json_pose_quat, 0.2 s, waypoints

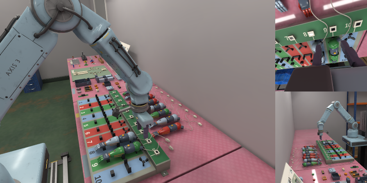R 549 95 74, -1 -2 -100, 2 -100 2, 48. Base. Camera 347 -388 492, 34 83 -44, 92 -39 -3
{"arm": {"position": [0.549, 0.095, 0.074], "rotation": [0.010, 1.000, 0.008, -0.007], "gripper": 0.048}, "base": [0.000, 0.000, 0.000]}

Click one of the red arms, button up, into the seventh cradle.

{"arm": {"position": [0.601, 0.110, 0.072], "rotation": [0.004, 1.000, 0.006, -0.005]}}
